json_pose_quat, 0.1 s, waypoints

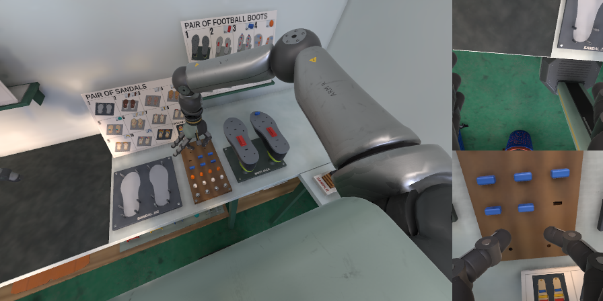R 588 -73 93, 0 3 -100, 1 100 3, 32, tips 0 -26 145, 23 100 131, 0 24 147, -23 100 131. L 453 425 332, 0 0 -100, 0 -100 0, 126, tips 0 76 145, 23 -74 147, 0 -74 147, -23 -74 147. Base. Head -21 53. Camera 125 -24 660, 56 -22 -80, -36 -93 0
{"right": {"position": [0.588, -0.073, 0.093], "rotation": [0.002, 0.005, 1.000, 0.016], "gripper": 0.032, "thumb": [0.000, -0.026, 0.145], "index": [0.023, 0.100, 0.131], "middle": [0.000, 0.024, 0.147], "ring": [-0.023, 0.100, 0.131]}, "left": {"position": [0.453, 0.425, 0.332], "rotation": [0.001, 1.000, 0.000, -0.001], "gripper": 0.126, "thumb": [0.000, 0.076, 0.145], "index": [0.023, -0.074, 0.147], "middle": [0.000, -0.074, 0.147], "ring": [-0.023, -0.074, 0.147]}, "base": [0.000, 0.000, 0.000], "head": [-0.367, 0.926]}

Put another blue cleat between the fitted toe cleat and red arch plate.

{"right": {"position": [0.589, -0.072, 0.057], "rotation": [0.002, 0.004, 1.000, 0.018], "gripper": 0.033, "index": [0.023, 0.103, 0.129], "middle": [0.000, 0.023, 0.146], "ring": [-0.023, 0.103, 0.129]}, "left": {"rotation": [0.000, 1.000, 0.000, -0.001]}}
